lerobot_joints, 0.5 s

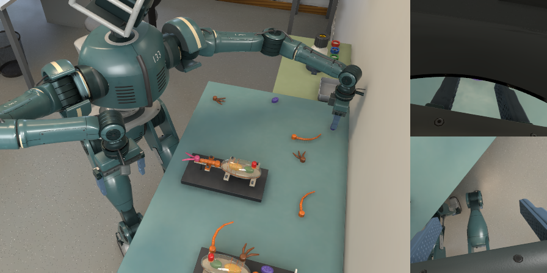R joints 126 55 -115 131 -72 82 -110, 329 -202 168, 0 -1 -100, 0 -100 1, 110. L joints 72 68 -75 53 86 -84 15, 461 609 35, 0 0 -100, 51 -86 0, 48. Torso joints 357. Base. Camera 1000 -435 1014, -56 44 -71, 61 79 1
{"right_j1.pos": 125.5, "right_j2.pos": 55.2, "right_j3.pos": -115.3, "right_j4.pos": 131.3, "right_j5.pos": -72.0, "right_j6.pos": 81.8, "right_j7.pos": -109.7, "right_grip.pos": 100, "left_j1.pos": 71.8, "left_j2.pos": 67.9, "left_j3.pos": -75.1, "left_j4.pos": 52.9, "left_j5.pos": 85.9, "left_j6.pos": -84.3, "left_j7.pos": 15.2, "left_grip.pos": 43, "t1.pos": 357.0, "forward.pos": 0.0, "left.pos": 0.0, "turn_left.pos": 0.0}

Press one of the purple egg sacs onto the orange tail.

{"right_j1.pos": 125.5, "right_j2.pos": 55.2, "right_j3.pos": -115.3, "right_j4.pos": 131.3, "right_j5.pos": -72.1, "right_j6.pos": 81.7, "right_j7.pos": -109.7, "right_grip.pos": 100, "left_j1.pos": 68.9, "left_j2.pos": 67.6, "left_j3.pos": -75.0, "left_j4.pos": 52.3, "left_j5.pos": 87.0, "left_j6.pos": -81.4, "left_j7.pos": 14.7, "left_grip.pos": 36, "t1.pos": 357.0, "forward.pos": -0.1, "left.pos": -0.1, "turn_left.pos": 0.0}
